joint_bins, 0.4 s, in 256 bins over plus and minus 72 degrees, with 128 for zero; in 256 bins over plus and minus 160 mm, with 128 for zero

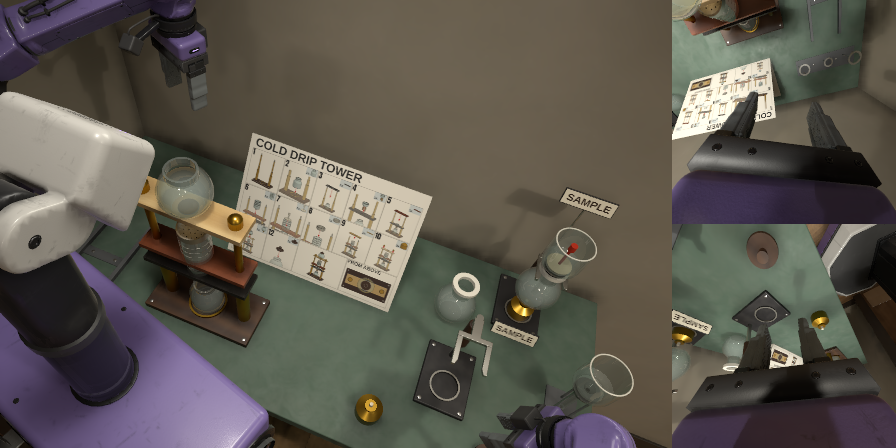R joints 99 98 74 106 -43 -90 -46, 412 -434 873, 9 41 -91, -97 23 1, 40. L joints 139 58 67 92 -11 -139 76, 470 329 1146, -1 0 -100, 18 98 0, 70. Torso joints 697. Base. Camera 12 -266 1729, 54 29 -79, 59 -80 11

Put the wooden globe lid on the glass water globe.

121 113 115 102 136 135 90 108 128 128 128 128 128 128 128 189 128 128 128 128
